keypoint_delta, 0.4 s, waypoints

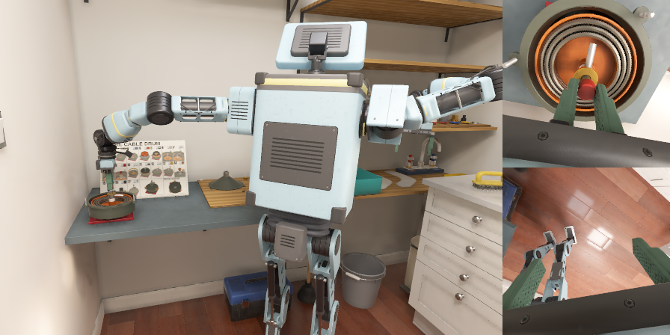R 675 242 1273, 0 100 0, 90 0 -43, 110. L -587 426 1263, 0 100 -1, 31 -1 -95, 21. Base. Camera 1359, 1 25 97, 100 -3 0

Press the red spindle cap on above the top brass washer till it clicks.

R500500500 L500509500497501512504501489 B500500500
